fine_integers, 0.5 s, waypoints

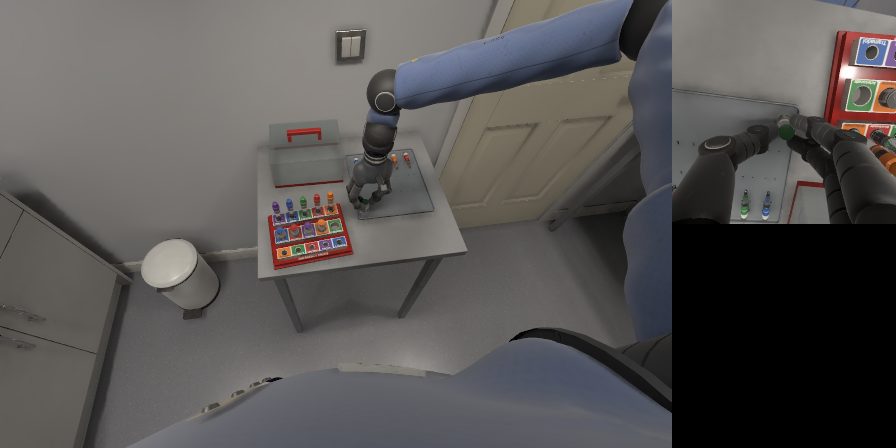R 678 -186 913, -1 4 -100, -7 100 4, 10, tips 0 -17 177, 15 16 178, -15 15 179. Base. Head -8 57. Camera 127 -16 1677, 53 -7 -84, -14 -99 0
67796,-18637,91250,1122,-31278,-694,1034,0,-1749,17679,1517,1611,17827,-1517,1459,17880,0,0,0,-1416,9999

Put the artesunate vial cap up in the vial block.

67795,-18643,91219,1122,-31279,-710,0,0,-1417,17525,1517,1376,17722,-1517,1221,17725,2,5,-2,-1416,9970
